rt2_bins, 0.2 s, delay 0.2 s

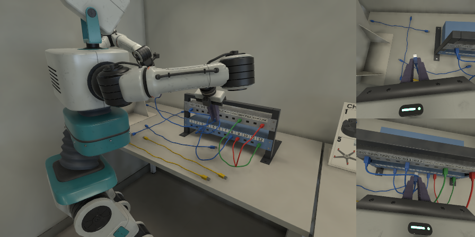R 557 -153 177, 48 13 -87, 26 -97 0, 13. L 436 174 249, 43 25 -87, 49 -87 -1, 13. Base. Camera -152 -754 530, 58 73 -36, 78 -62 0

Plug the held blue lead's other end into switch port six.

0 134 130 105 128 128 128 255 130 117 126 129 128 125 255 128 128 128
